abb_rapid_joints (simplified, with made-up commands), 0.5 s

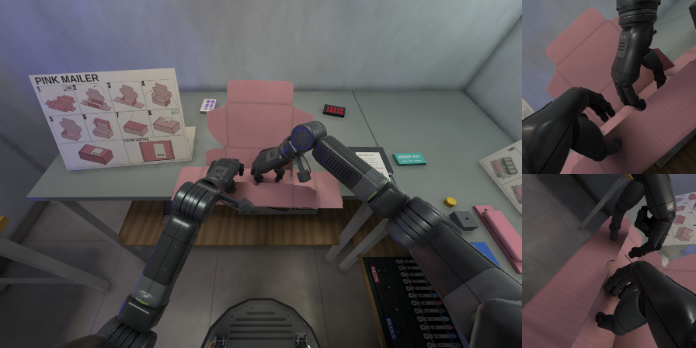R joints 51 18 -53 77 68 -69 -53, 514 -27 800, 15 -5 -99, 1 100 -5, 36, tips 15 21 125, 21 73 125, 4 72 126, -13 73 122, -27 75 109. L joints 9 8 -23 116 -1 -61 13, 479 75 839, 36 -10 -93, -90 24 -37, 35, tips 15 -23 124, 23 -73 125, 6 -72 125, -10 -40 66, -22 -39 60. Torso joints 294. Base. Head 0 50. Camera 85 0 1378, 61 0 -79, 0 -100 0
T_ROB_R: MoveAbsJ [50.8,18.4,-52.8,76.5,67.9,-69.5,-53.2], v10, fine, tool0;
T_ROB_R: g_MoveTo 36.4;
T_ROB_R: Set_thumb [14.9,21.3,124.5];
T_ROB_R: Set_index [21.1,73.3,125.4];
T_ROB_R: Set_middle [3.9,72.2,125.5];
T_ROB_R: Set_ring [-12.8,73.3,122.0];
T_ROB_R: Set_little [-27.4,75.4,109.5];
T_ROB_L: MoveAbsJ [9.0,7.9,-23.3,116.3,-1.1,-61.5,13.0], v10, fine, tool0;
T_ROB_L: g_MoveTo 34.7;
T_ROB_L: Set_thumb [14.9,-22.5,124.5];
T_ROB_L: Set_index [23.5,-72.5,125.2];
T_ROB_L: Set_middle [6.3,-72.0,125.0];
T_ROB_L: Set_ring [-9.7,-40.1,66.0];
T_ROB_L: Set_little [-21.7,-38.8,59.6];
Set_torso [294.1];
Set_base [0.0,0.0,0.0];
Set_head [-0.1,49.9];

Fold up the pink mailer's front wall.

T_ROB_R: MoveAbsJ [50.6,18.3,-53.4,76.1,67.3,-69.7,-53.2], v20, fine, tool0;
T_ROB_R: g_MoveTo 37.3;
T_ROB_R: Set_thumb [14.6,20.7,124.2];
T_ROB_R: Set_index [22.1,74.2,126.0];
T_ROB_R: Set_middle [3.8,72.1,124.7];
T_ROB_R: Set_ring [-12.8,73.0,122.0];
T_ROB_R: Set_little [-27.4,75.8,109.7];
T_ROB_L: MoveAbsJ [5.1,14.2,-25.0,122.6,2.7,-57.2,13.3], v60, fine, tool0;
T_ROB_L: g_MoveTo 32.8;
T_ROB_L: Set_thumb [14.0,-24.2,123.9];
T_ROB_L: Set_index [23.6,-71.8,125.2];
T_ROB_L: Set_middle [6.3,-71.9,125.1];
T_ROB_L: Set_ring [-9.8,-40.2,65.3];
T_ROB_L: Set_little [-21.5,-38.8,59.7];
Set_head [-0.3,49.9];
